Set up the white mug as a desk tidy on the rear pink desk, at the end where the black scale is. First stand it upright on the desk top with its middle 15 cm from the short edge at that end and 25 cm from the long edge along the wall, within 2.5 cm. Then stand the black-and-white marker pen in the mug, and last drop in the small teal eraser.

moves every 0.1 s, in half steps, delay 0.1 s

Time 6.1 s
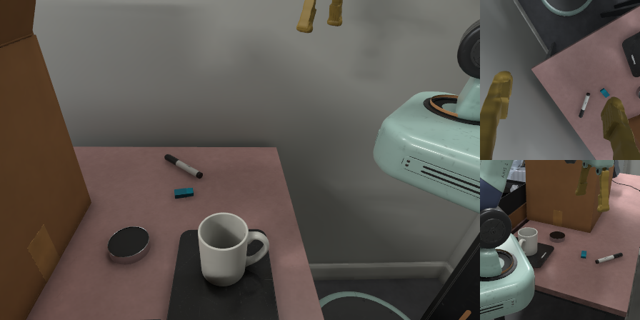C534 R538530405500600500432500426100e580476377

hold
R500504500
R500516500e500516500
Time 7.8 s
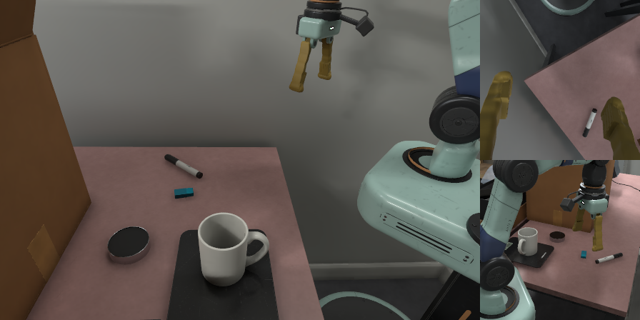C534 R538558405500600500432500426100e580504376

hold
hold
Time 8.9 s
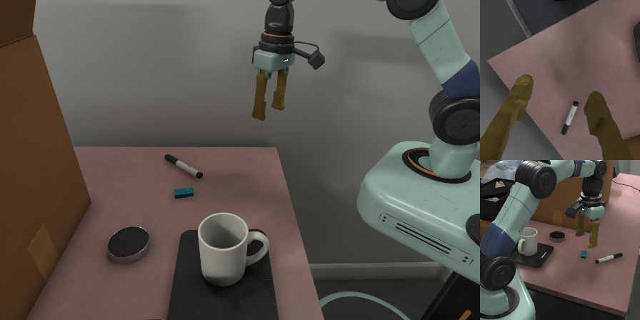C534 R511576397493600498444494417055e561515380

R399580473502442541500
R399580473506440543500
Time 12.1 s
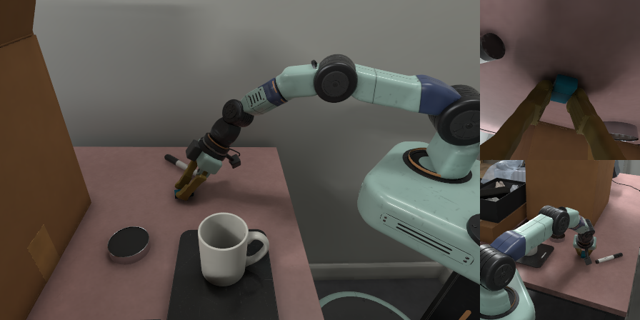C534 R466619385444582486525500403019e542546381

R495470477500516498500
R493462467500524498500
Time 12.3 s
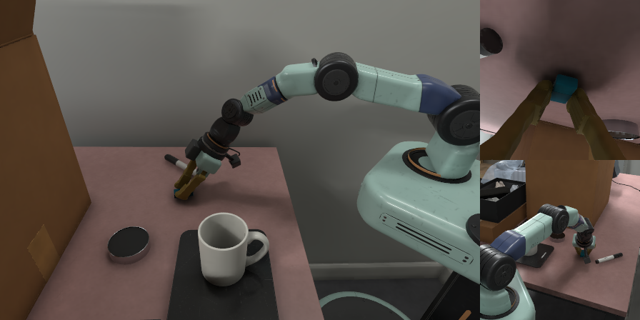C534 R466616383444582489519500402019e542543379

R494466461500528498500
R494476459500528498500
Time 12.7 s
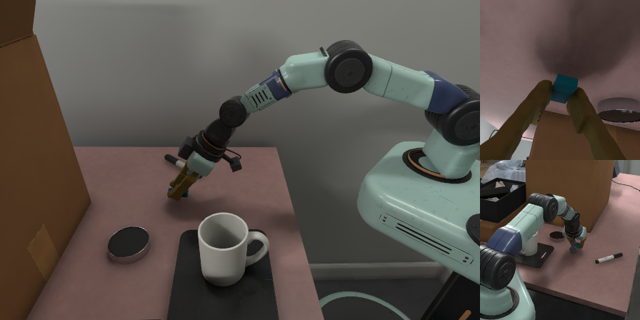C534 R464611374444583501499501400019e543538370

R491504450499524504500
R492522446498518502500
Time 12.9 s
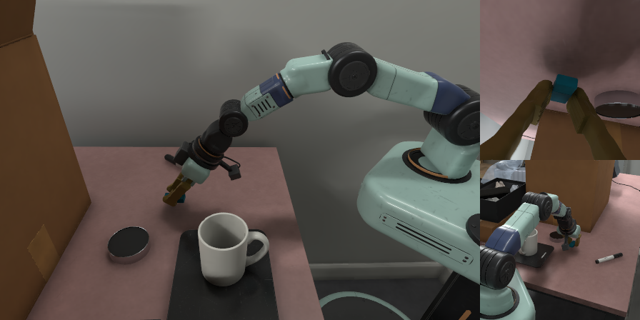C534 R463611369443582506491501400019e542539366

R492536446498510502500
R492538458
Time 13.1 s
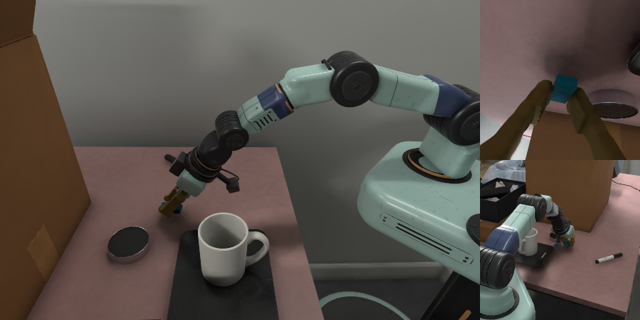C534 R463614364444582508487500401019e542541364

R496530473500500500517
R498516486
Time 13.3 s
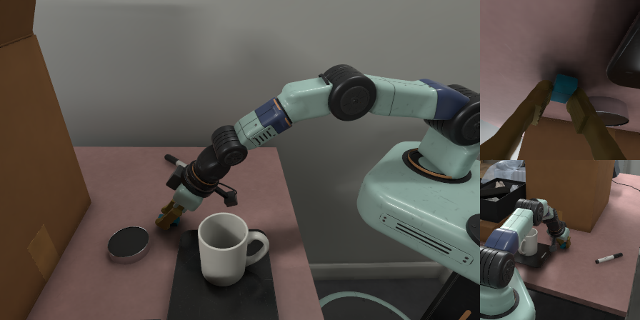C534 R462617360443582508486500401019e541545361

R501506496
hold
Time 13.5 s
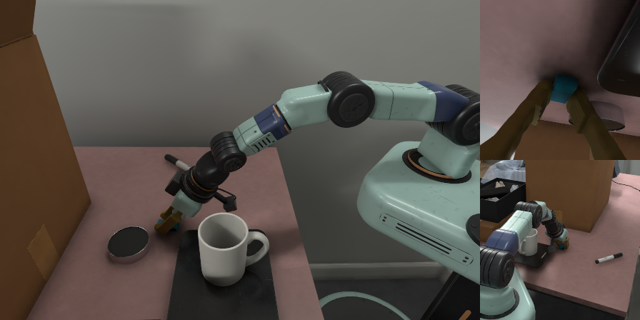C534 R462619359443582508486501401019e541548360

hold
hold
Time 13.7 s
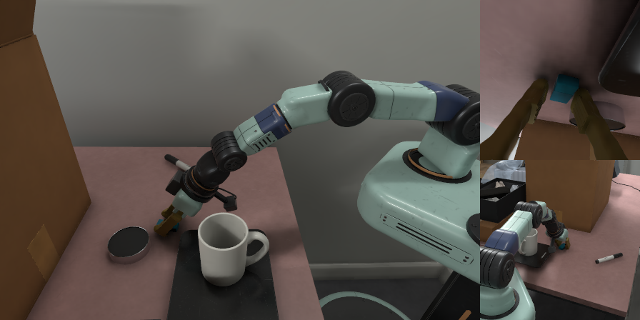C534 R462619359443582508486500401035e541548360

R498502498500500500500
hold
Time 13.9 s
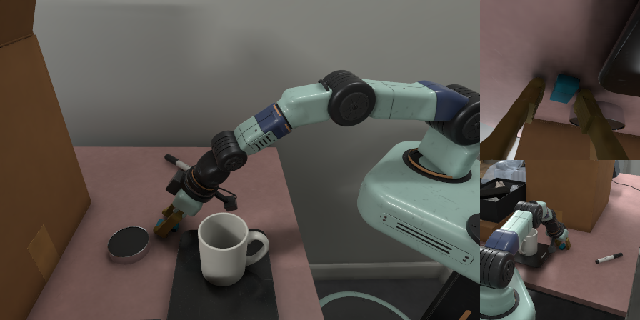C534 R462619359443582508486500401035e541548360

hold
hold
R507484493498500498500
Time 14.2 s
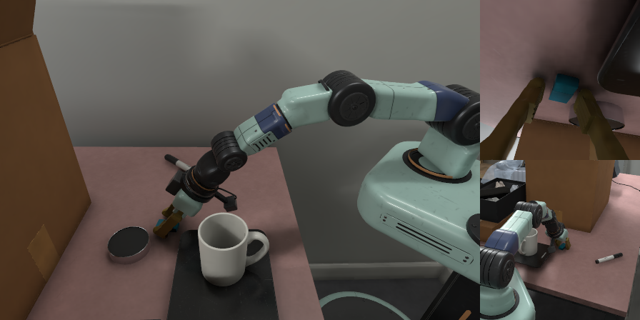C534 R462619359443582508486500401035e541548360

R517464484499502494540
R528438476498502488540
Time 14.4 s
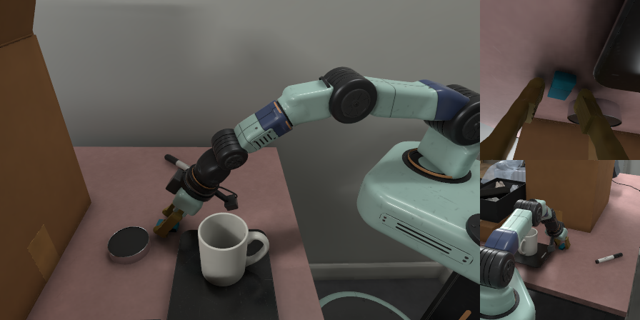C534 R463616358444583508486500401036e541546360

R537420469497502481540
R546412461496504475540
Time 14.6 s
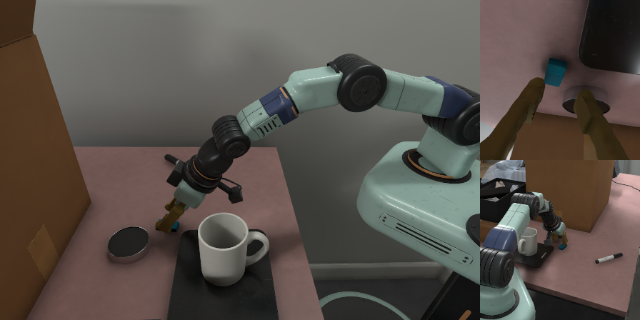C534 R466609355448585507485500401036e542541359

R554414454496504473540
R562422449496504473540
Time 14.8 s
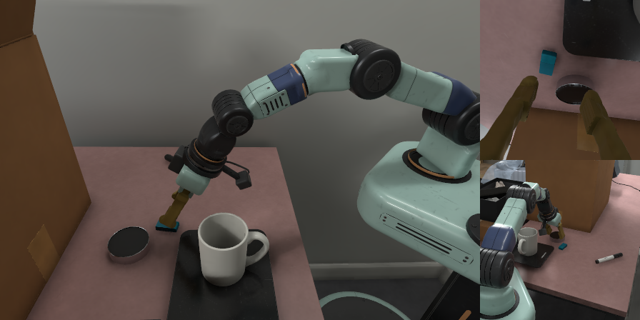C534 R472598350458591507483500401075e546533356

R571430444496504473525
R572446438495502479500
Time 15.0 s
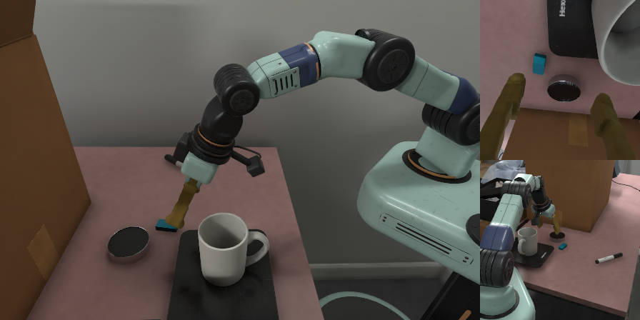C534 R478592345465593507482500402076e547531355

R567464433496500485500
R557484444499500492500
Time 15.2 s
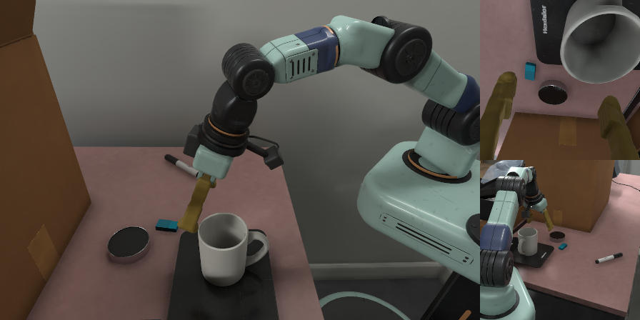C534 R485587339470595505482500402100e550528352

R542496460
R525502480
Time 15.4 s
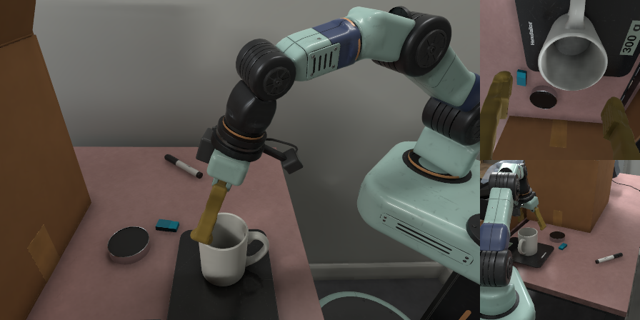C534 R490585333472596506482500402100e553524350

hold
hold
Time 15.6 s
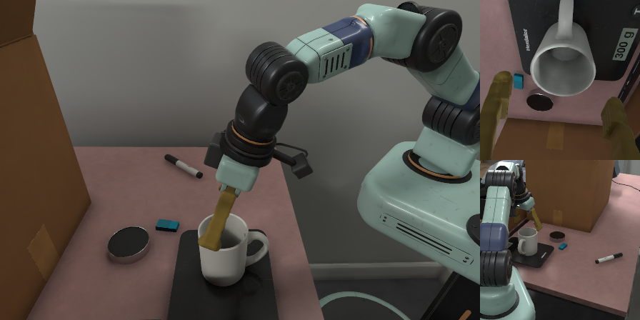C534 R492586331472596506482501402100e555523349

R500500500
hold
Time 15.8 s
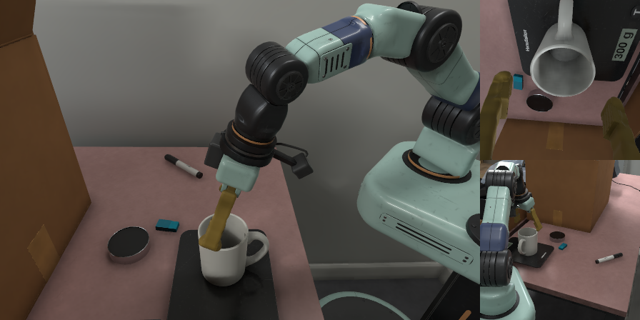C534 R492586331473596505482500402100e555523349

R500502500
R500514500
R502528500
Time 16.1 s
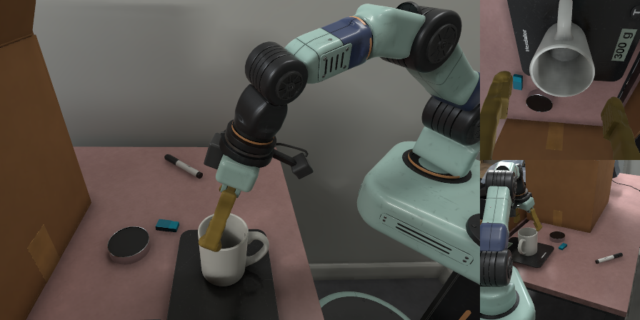C534 R492586331473596505482500402100e554523349

R502546502
R502558502
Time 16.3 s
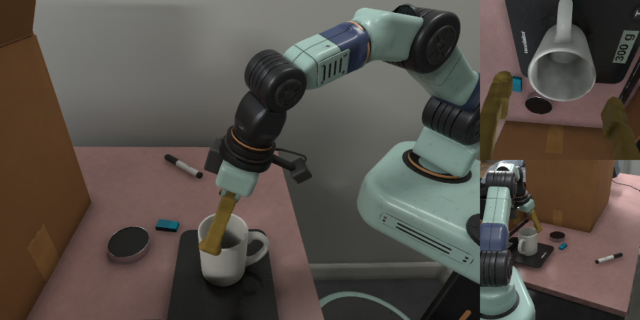C534 R493589331473596505482500402100e554523349

R502564502
R502560500
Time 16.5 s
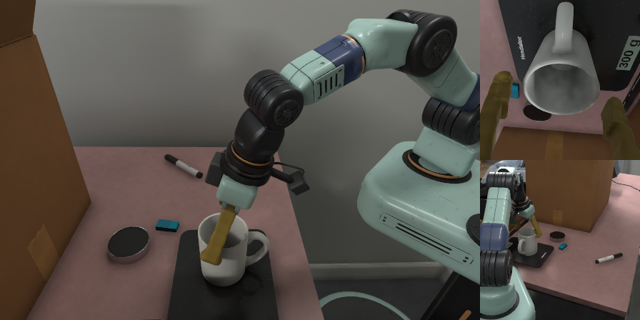C534 R493595332473596505482500402100e553525348

R502548500
R502532500
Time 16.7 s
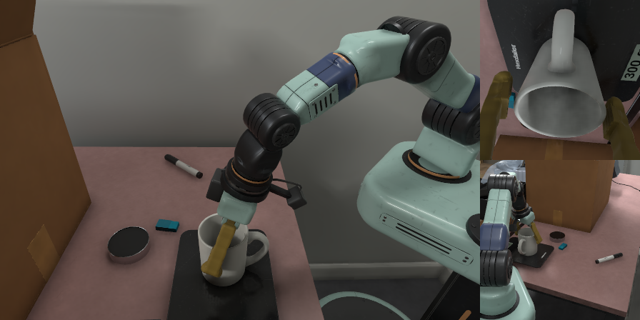C534 R493602332473596505482500402100e552527348

R502516500
hold
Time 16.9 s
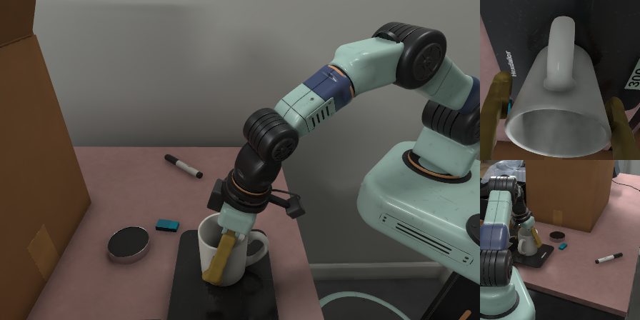C534 R493605332473596505482500402100e551528347

hold
R500498500500500500460
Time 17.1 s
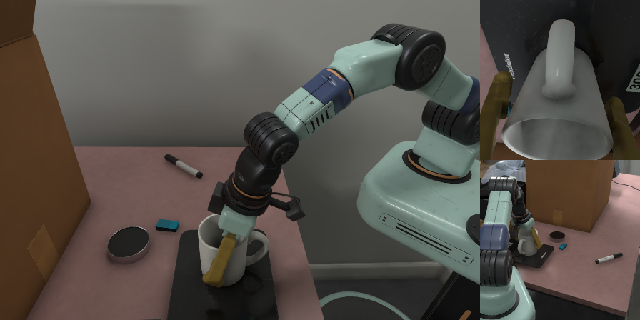C534 R493606332473596505482500402100e551528347

R500498500500500500460
R502500500500500500460
hold
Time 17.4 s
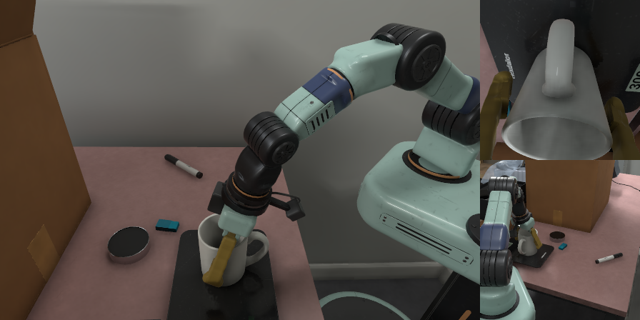C534 R493606331473596505482500402100e551528347

R500500500500500500490
R500500500500500500490
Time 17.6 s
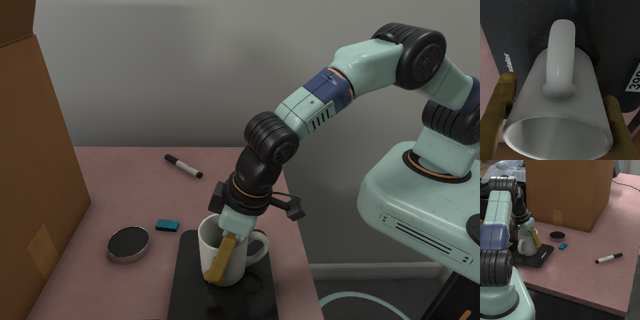C534 R493606331473596505482500402090e551528347

R500500500500500500490
R500500500500500500490
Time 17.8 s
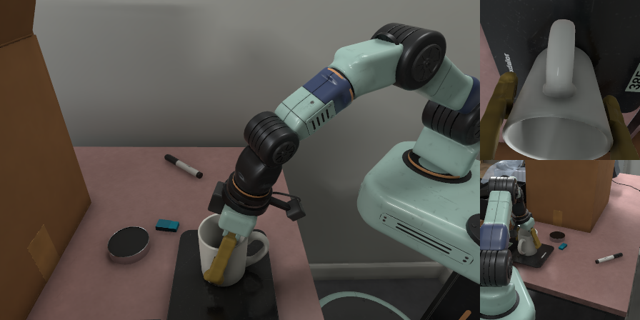C534 R493606331473596505482500402090e551528347

hold
hold
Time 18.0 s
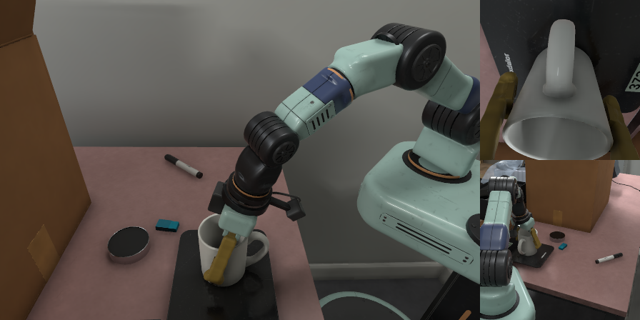C534 R493606331473596505482500402090e551528347

hold
hold
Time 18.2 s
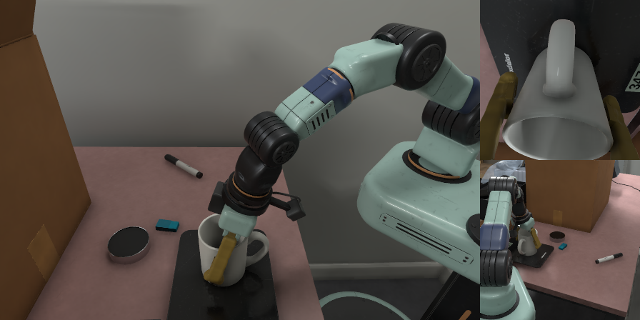C534 R493606331473596505482500402090e551528347

R499490506
R500480516
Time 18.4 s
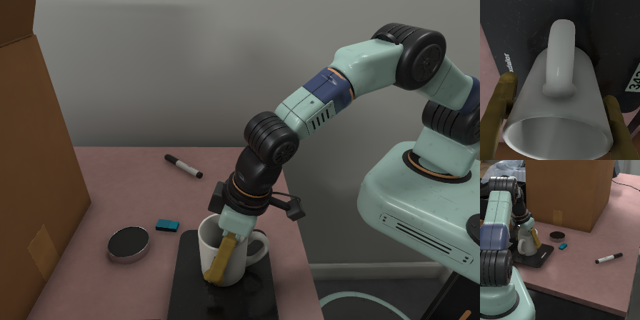C534 R493606331473596505482500402090e551528347

R500478538
R501480563
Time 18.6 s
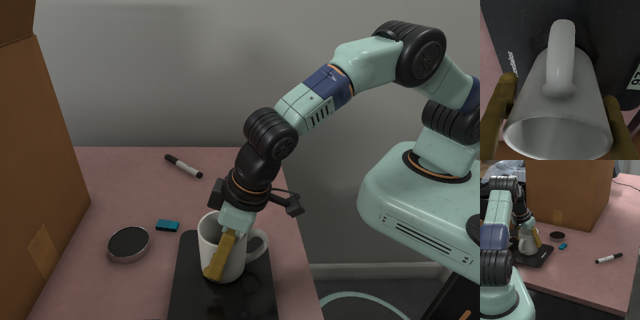C534 R493604333473596505482500402090e552527348

R499488587
R499494603
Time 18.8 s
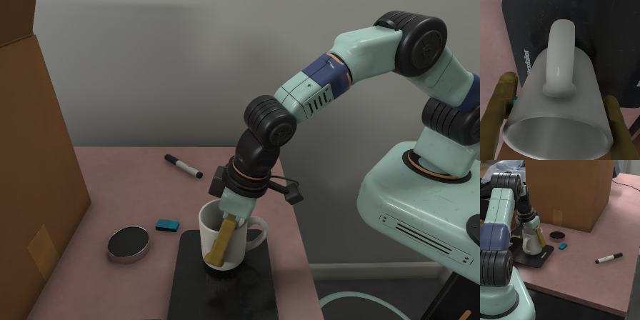C534 R493602339473596505482500402090e552524352

R499498611
R499498611
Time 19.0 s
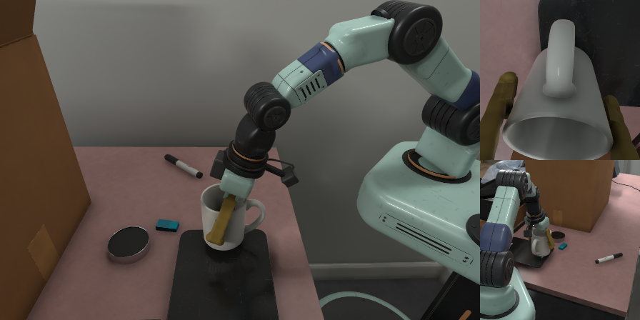C534 R492602353473596504482499402090e553521360

R500502609
R499508603
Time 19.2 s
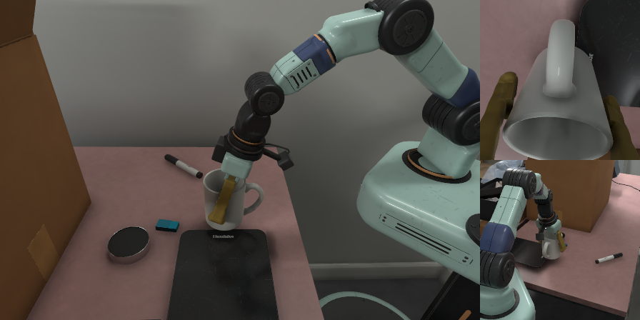C534 R492602364473596504482499402090e553520366

R498522579
R500534551
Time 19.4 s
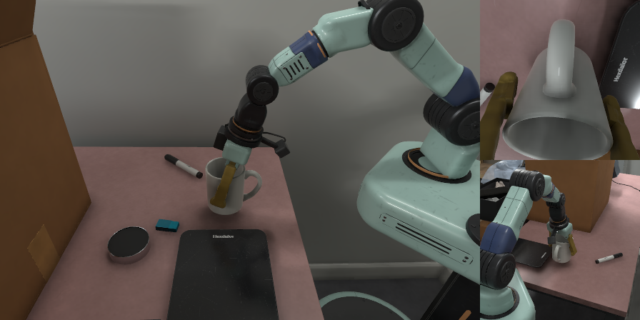C534 R492603375473596504482499402090e552522370

R500534526
R500528510500502500510
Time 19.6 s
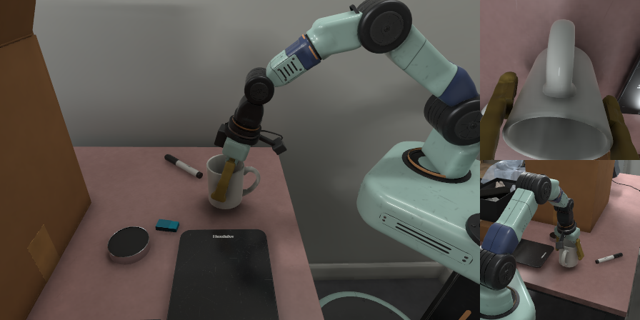C534 R492607378473596505482500402090e551523371

R500516502500500500500
hold
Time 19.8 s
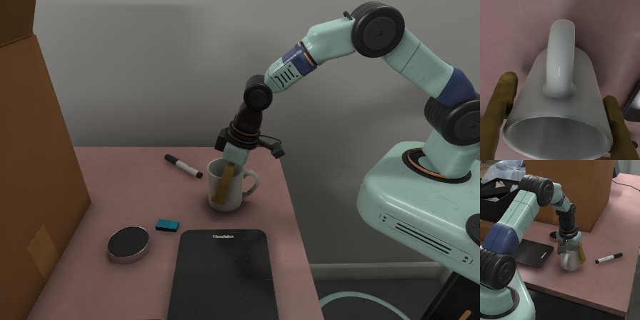C534 R492610380473596505481500402090e550524372

hold
hold
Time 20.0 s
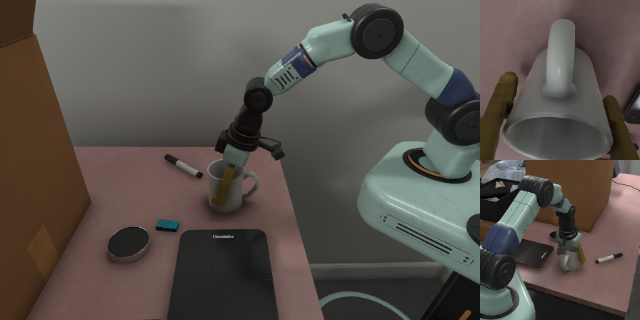C534 R492610379473596505482500402099e550525372

hold
hold
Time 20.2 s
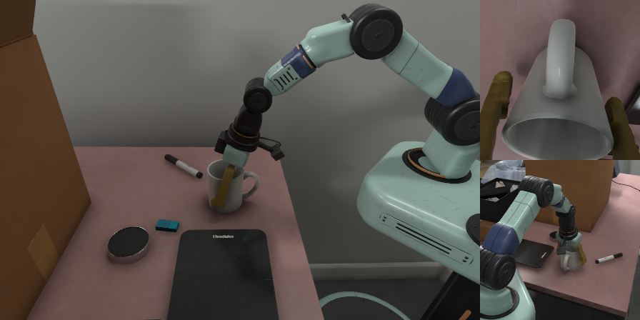C534 R492611379473596505482500402100e550525372

hold
R500476500
R500448500
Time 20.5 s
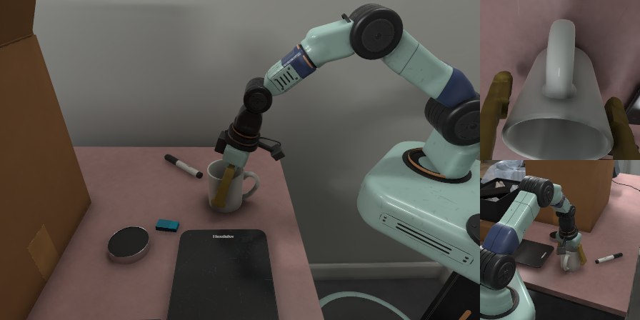C534 R492609379473596505482500402100e550524372

R500416502
R495400507500500500460
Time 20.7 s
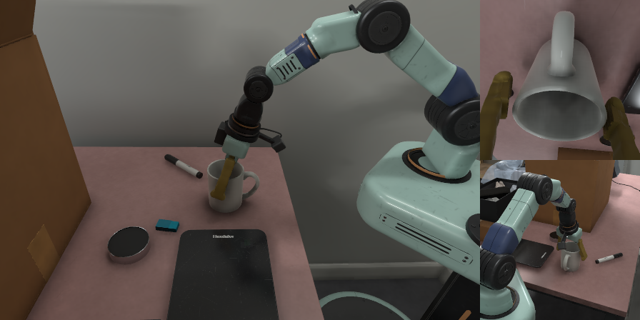C534 R492603379473596505482500402100e551522372

R480404523501502504460
R465426541503504509460
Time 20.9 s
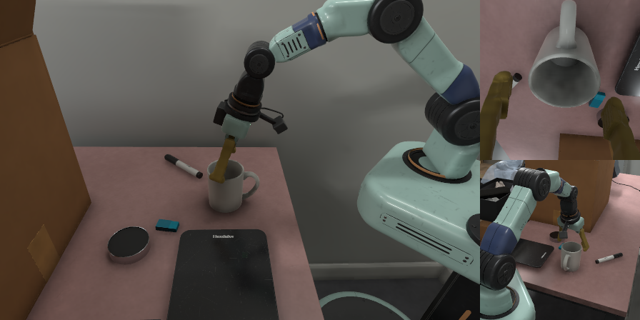C534 R491592381472596505482500402100e554519371

R446470561504504515500
R434514575505504521460
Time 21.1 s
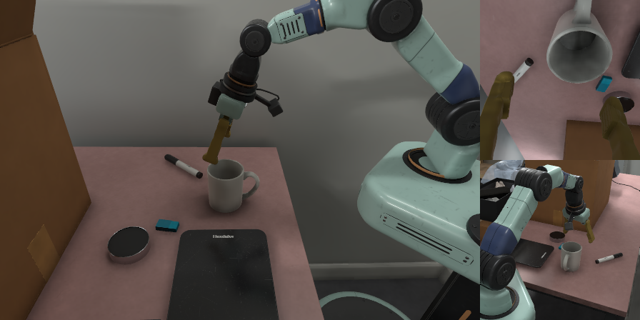C534 R487585385469595506480500402088e555519373

R434554575506506525468
R441580566508508528500
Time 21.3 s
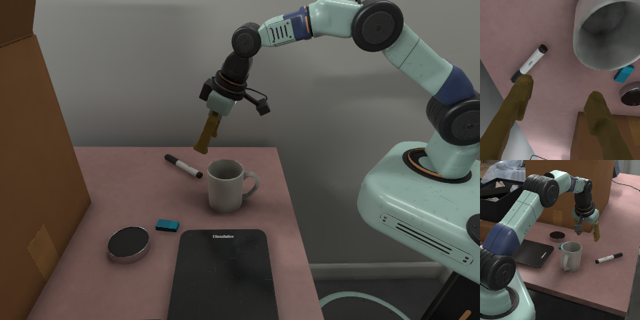C534 R480589393462592508479500402059e552523376

R449592557508506528500
R456592552507506523500
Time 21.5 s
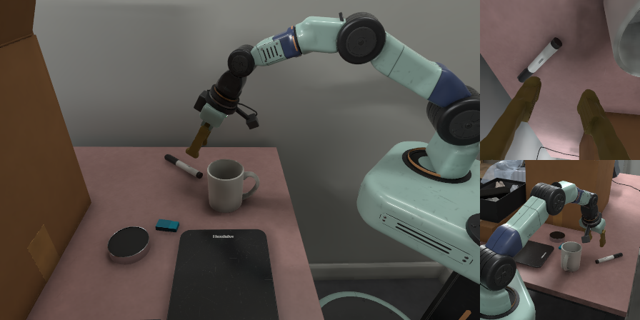C534 R473600401452587512476500403044e547532381

R465576541506504517500
R475556529504504513500
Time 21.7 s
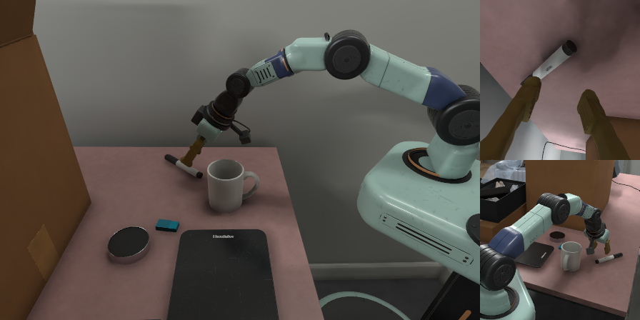C534 R469607405448584514475500403044e546536382

R488530514
hold
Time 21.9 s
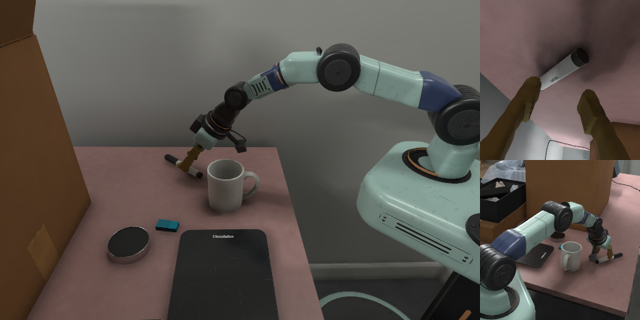C534 R467612407445582515474500403044e544542383

hold
hold
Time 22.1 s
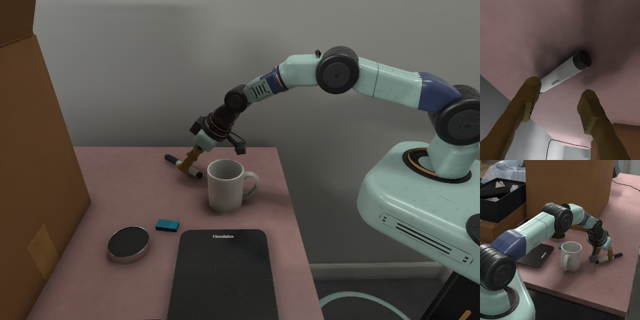C534 R467613407445582515474500404044e544543384

R500502502
R500506502
R502510502
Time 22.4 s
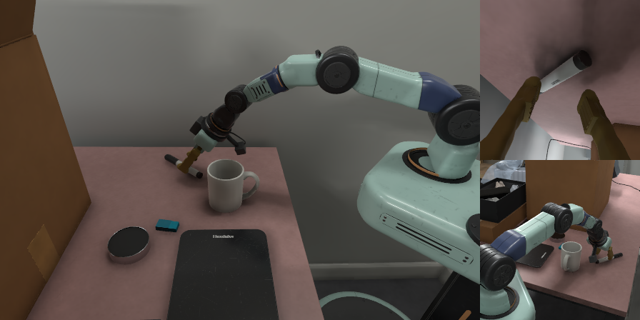C534 R467613407445582515474500404044e544543384

R502512502
R502512502
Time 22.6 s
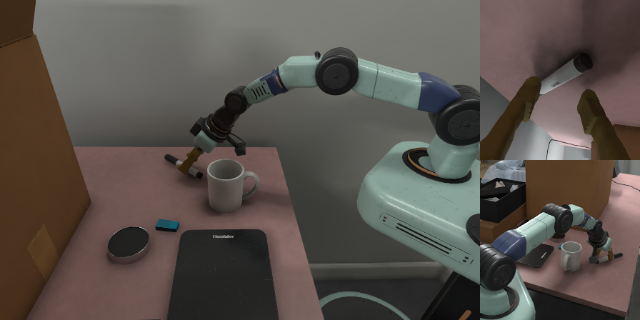C534 R467614408445582515474500404044e544544384

R502510502
R500510500
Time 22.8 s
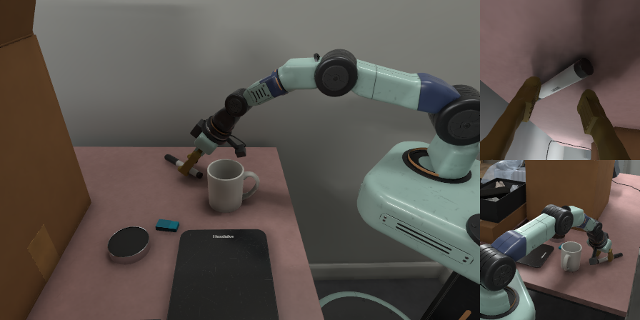C534 R467615408445582515474500404044e544545384

R500512500
R500512500
